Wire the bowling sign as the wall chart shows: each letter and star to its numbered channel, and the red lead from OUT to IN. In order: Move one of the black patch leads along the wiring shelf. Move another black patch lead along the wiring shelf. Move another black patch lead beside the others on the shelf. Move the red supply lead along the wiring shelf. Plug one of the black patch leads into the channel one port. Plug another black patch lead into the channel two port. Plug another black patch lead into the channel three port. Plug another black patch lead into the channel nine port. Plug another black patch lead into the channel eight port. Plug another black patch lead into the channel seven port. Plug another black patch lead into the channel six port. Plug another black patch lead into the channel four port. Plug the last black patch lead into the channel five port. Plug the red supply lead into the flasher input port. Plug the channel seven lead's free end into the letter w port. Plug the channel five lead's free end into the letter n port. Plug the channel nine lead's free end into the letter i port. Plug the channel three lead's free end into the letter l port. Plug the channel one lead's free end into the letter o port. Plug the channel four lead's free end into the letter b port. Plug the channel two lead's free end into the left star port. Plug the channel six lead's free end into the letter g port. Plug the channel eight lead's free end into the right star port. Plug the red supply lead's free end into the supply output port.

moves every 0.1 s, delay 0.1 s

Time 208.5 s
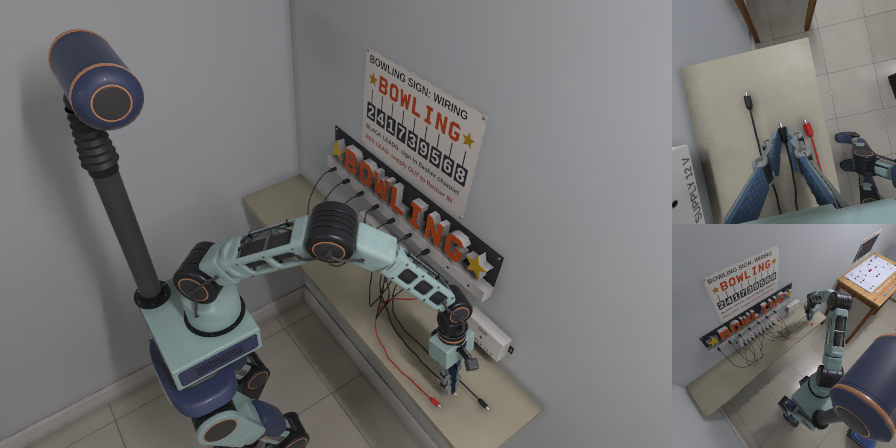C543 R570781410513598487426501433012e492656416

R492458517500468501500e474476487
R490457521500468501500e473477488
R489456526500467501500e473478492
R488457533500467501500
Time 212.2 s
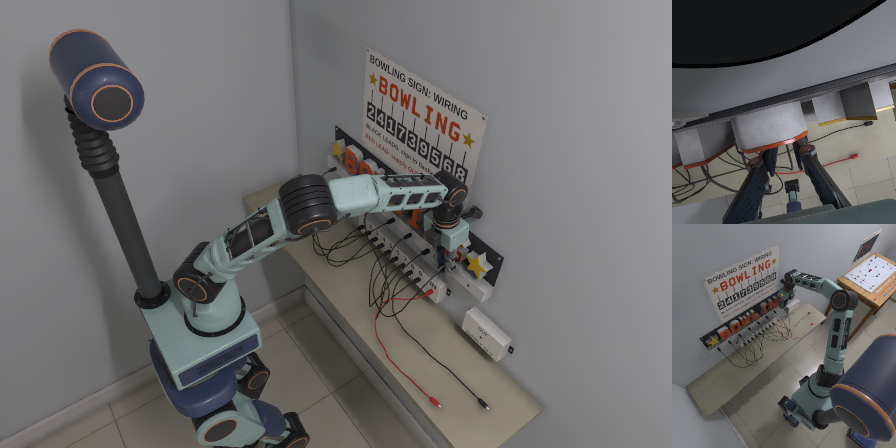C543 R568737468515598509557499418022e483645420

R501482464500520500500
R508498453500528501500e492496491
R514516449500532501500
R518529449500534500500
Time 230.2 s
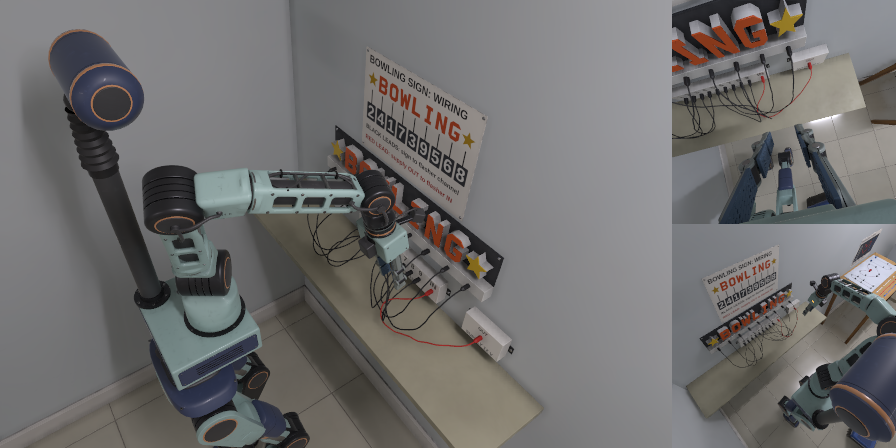C543 R529712437521597514556499417040e431628401

done
